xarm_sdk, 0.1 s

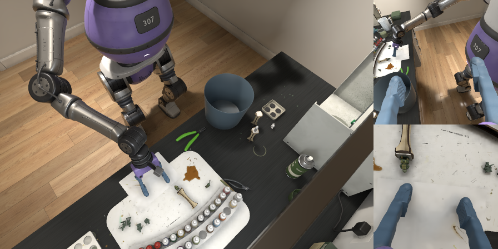R 667 -363 32, 51 -6 -86, -12 -99 0, 71. L 388 199 432, -14 -87 -46, -99 10 13, 100. Camera 899 -431 862, -37 33 -87, 65 76 1
right.set_servo_cartesian([667.1, -363.2, 32.0, 180.0, -31.0, -6.9])
right.set_gripper_position(604)
left.set_servo_cartesian([388.1, 199.4, 431.9, 164.6, -61.3, -82.0])
left.set_gripper_position(850)

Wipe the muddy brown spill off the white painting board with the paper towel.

right.set_servo_cartesian([667.1, -363.1, 20.0, 180.0, -31.3, -6.9])
left.set_servo_cartesian([388.1, 199.5, 431.9, 164.6, -61.3, -82.0])
